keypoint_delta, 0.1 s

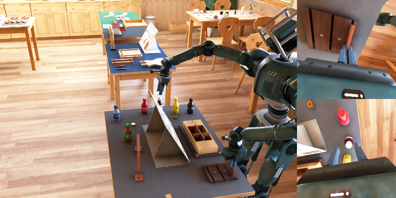R 86 889 1764, -20 98 -5, -21 1 98, 46. L 439 1007 1136, 0 100 0, 98 0 20, 4. Base. Camera 1904, 1 47 88, 100 -1 0

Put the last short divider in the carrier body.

R500500500 L500498500496500499504500501
